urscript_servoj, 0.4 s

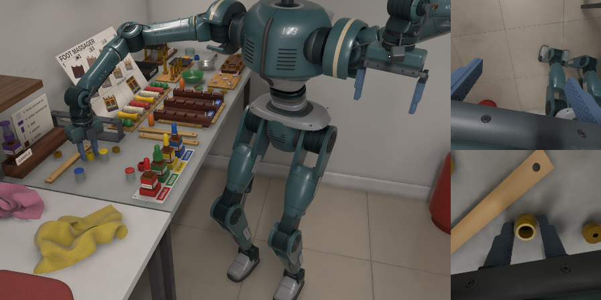R joints 80 57 -104 67 -86 67 -72, 506 -449 17, 0 0 -100, -99 14 0, 34. L joints 16 119 5 114 125 -97 24, 305 396 373, 0 0 -100, 0 -100 0, 110. Torso joints 405. Base. Camera 1174 567 753, -70 -48 -53, -57 82 1
servoj([1.3923, 0.9939, -1.8223, 1.1742, -1.5055, 1.1674, -1.2535]) # right
rq_move(177) # right
servoj([0.2847, 2.0719, 0.0852, 1.9952, 2.1761, -1.7011, 0.4143]) # left
rq_move(0) # left
set_torso([0.405])
set_base([0.000, 0.000, 0.0000])

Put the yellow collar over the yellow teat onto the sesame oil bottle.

servoj([1.3973, 0.9987, -1.8212, 1.1831, -1.5081, 1.1718, -1.2581]) # right
rq_move(198) # right
